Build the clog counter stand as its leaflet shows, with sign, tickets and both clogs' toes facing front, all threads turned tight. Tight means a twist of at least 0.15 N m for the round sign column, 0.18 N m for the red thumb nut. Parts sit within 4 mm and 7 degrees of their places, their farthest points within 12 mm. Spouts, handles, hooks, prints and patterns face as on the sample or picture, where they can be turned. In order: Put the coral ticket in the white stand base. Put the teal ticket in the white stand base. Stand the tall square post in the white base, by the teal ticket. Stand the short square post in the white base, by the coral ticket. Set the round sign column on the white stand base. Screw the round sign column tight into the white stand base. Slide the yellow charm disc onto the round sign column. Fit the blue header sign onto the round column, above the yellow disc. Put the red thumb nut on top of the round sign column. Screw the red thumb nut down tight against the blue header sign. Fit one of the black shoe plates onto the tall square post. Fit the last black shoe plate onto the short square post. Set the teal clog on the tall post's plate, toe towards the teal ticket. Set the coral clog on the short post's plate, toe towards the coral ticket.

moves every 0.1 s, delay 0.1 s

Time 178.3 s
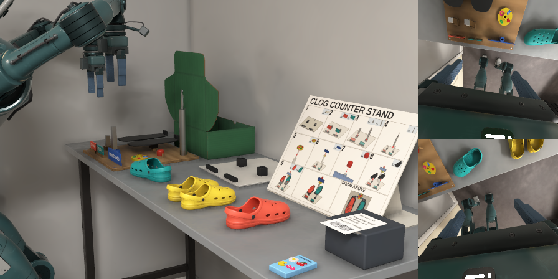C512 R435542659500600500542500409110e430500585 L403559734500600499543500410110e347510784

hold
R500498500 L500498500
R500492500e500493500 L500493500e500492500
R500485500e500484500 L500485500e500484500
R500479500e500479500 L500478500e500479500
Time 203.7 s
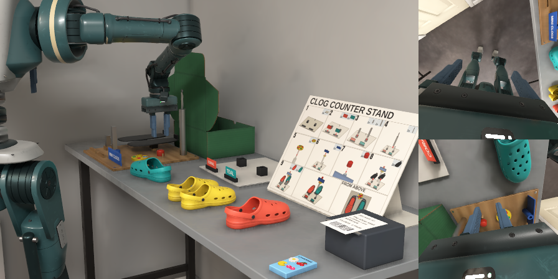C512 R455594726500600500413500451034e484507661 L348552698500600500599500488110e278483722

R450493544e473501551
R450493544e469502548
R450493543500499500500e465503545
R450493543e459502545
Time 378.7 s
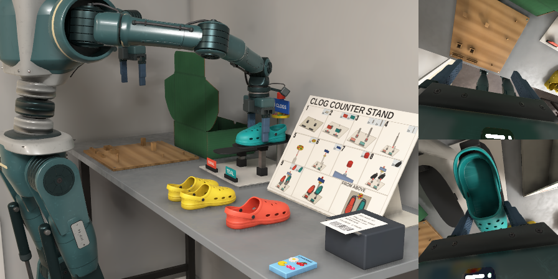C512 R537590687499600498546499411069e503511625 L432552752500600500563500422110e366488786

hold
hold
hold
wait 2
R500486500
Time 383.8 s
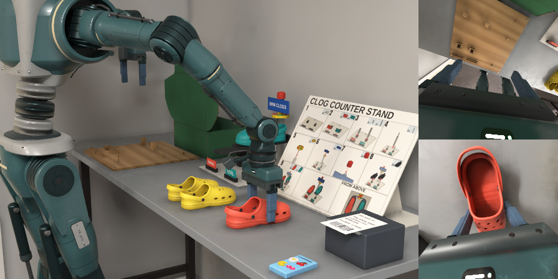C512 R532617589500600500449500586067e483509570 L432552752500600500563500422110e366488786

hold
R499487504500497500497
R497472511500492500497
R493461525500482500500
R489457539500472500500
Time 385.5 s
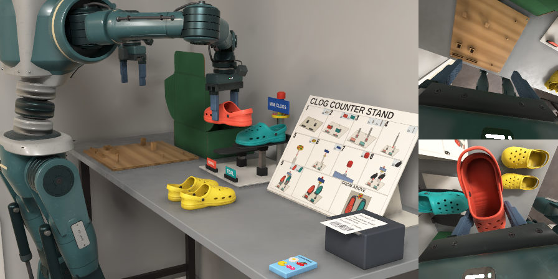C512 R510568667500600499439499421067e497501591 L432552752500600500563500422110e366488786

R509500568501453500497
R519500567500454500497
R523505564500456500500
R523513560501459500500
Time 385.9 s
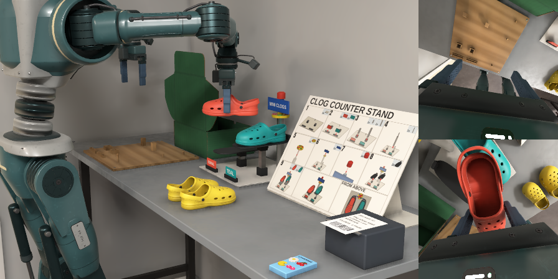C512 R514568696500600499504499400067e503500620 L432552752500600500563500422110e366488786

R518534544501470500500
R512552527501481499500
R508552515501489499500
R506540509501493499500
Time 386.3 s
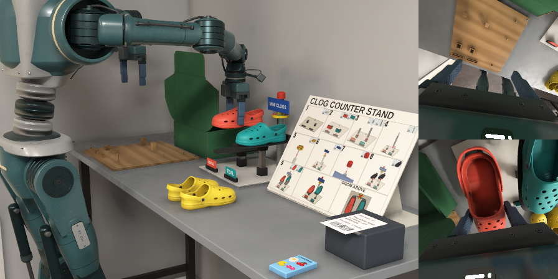C512 R520584713499600499543500410067e500509643 L432552752500600500563500422110e366489786

R504522504
R502508500500499499500
R501500499500500500497
R500500499500500500497
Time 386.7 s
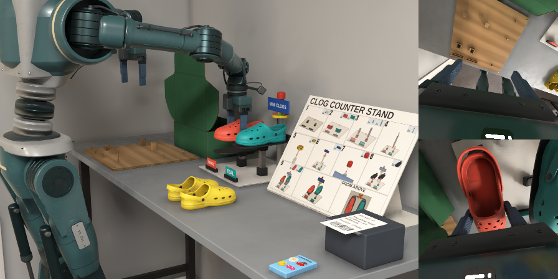C512 R521592715500600500547500412067e498515647 L432552752500600500563500422110e366489786

hold
R500500500500500500497
R500500500500500500497
R500500500500500500497
R500500500500500500497
R500500500500500500497
R500502500500500500497
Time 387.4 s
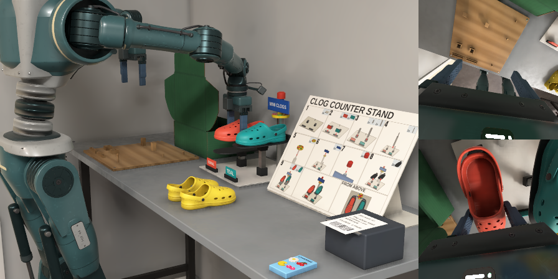C512 R521592715500600500547500412067e498515647 L432552752500600500563500422110e366489786

R501505501499498500497
R502508501
R501509501499499500497
R500510500
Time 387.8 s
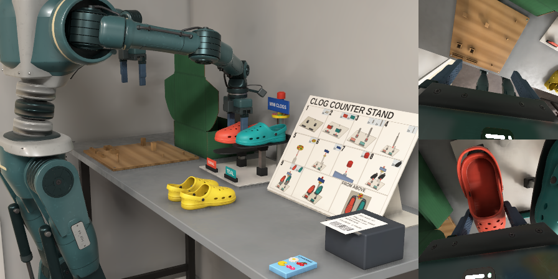C512 R522595715500600499549499413067e497516649 L432552752500600500563500422110e366489786

R500511501
R501512500
R500512500
R500509500
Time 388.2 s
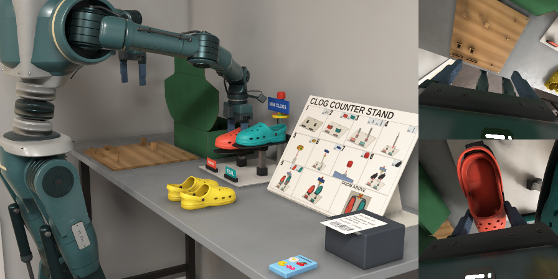C512 R522600715500600498549499413067e496519650 L432552752500600500563500422110e366489786

R500504500
hold
hold
R500501500500500500516
hold
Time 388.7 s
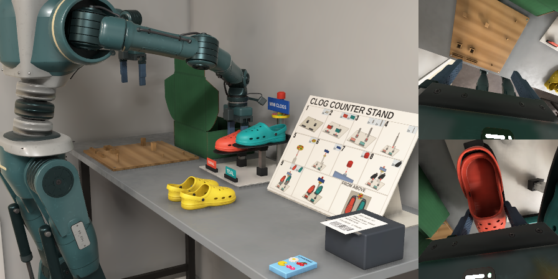C512 R522601715500600498549499413067e496520651 L432552752500600500563500422110e366489786

hold
hold
hold
hold
R500486500
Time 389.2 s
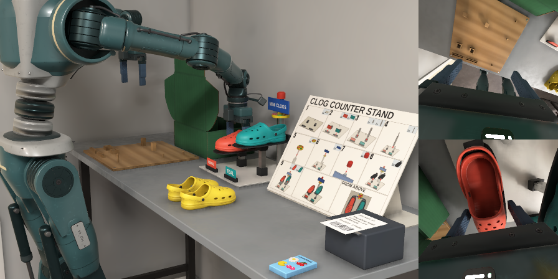C512 R522601715500600498549499413083e496520651 L432552752500600500563500422110e366489786

R499470499
R497454495501500500500e510471482
R493445488502500500500
R484447474501501500500
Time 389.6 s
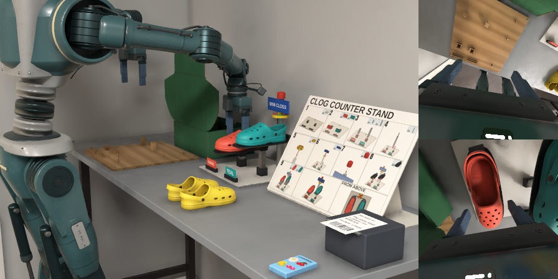C512 R521590715500600499549499413083e498513647 L432552752500600500563500422110e366488786

R475457461
R468472450500502500500
R465484445500502501500
R464492442499502501500
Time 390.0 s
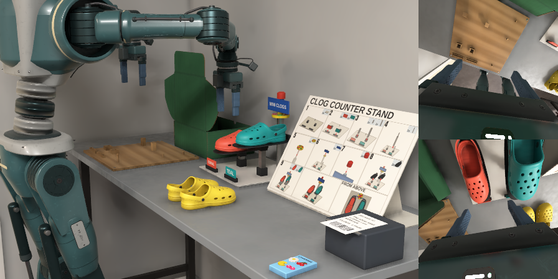C512 R512571700501600501547500412083e503502626 L432552752500600500563500422110e366488786

R465495445499502501500
R471497455499502501500e491497458
R479498468e492497471
R489500483e495498484
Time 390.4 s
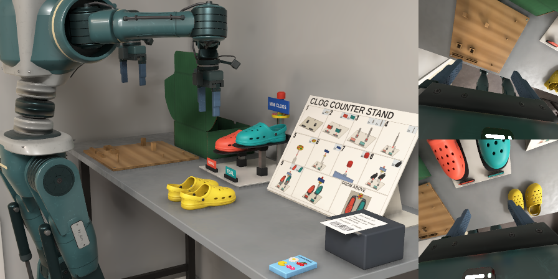C512 R498568677501600501545500411083e501500603 L432552752500600500563500422110e366488786

R496501494
hold
hold
hold
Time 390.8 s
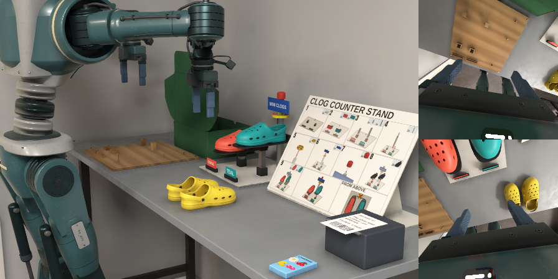C512 R496567673500600500545500411083e500500599 L432552752500600500563500422110e366488786

hold
hold
hold
hold
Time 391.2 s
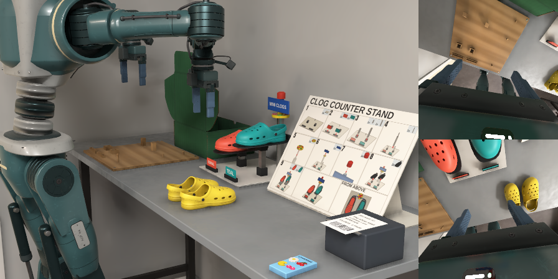C512 R495568673500600500545500411083e500500599 L432552752500600500563500422110e366488786

hold
hold
hold
hold
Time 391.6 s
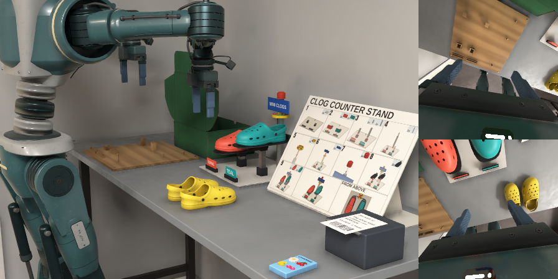C512 R495568673500600500545500411083e500500599 L432552752500600500563500422110e366488786

done
